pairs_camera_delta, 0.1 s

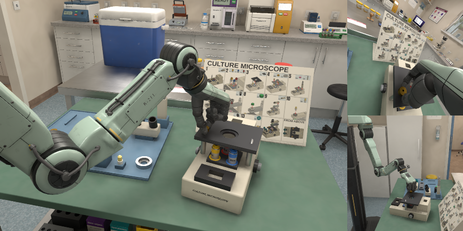R 97 32 815, -1 89 46, 80 -27 53, 4, tips 8 40 148, 26 73 150, 8 54 84, -14 51 75. Camera 561, 3 -89 -45

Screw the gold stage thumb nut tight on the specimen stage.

position x=-2 y=-1 z=+0 rotation rx=+0.0 ry=+0.1 rz=+0.1 grip=-4 thumb thumb_x=+15 thumb_y=+10 thumb_z=-2 index index_x=-3 index_y=-10 index_z=-3 middle middle_x=+0 middle_y=+0 middle_z=-1 ring ring_x=+0 ring_y=+0 ring_z=+0
